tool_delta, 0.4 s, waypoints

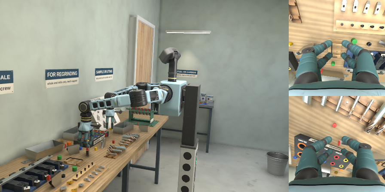R -233 489 1742, 1 100 1, 13 1 -99, 22, tips 18 -19 131, 19 19 131, -19 19 131, -19 -19 131. L -317 490 1352, 0 100 0, -23 0 -97, 22, tips 19 19 131, 19 -19 131, -19 -19 131, -19 19 131. Base. Camera 623, 1 14 99, 100 -5 0

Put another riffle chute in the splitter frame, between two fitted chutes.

R500499500500500500499i500500500m500500500r500500500 L500499500t500500500i500500500m500501500r500500500 B507601500
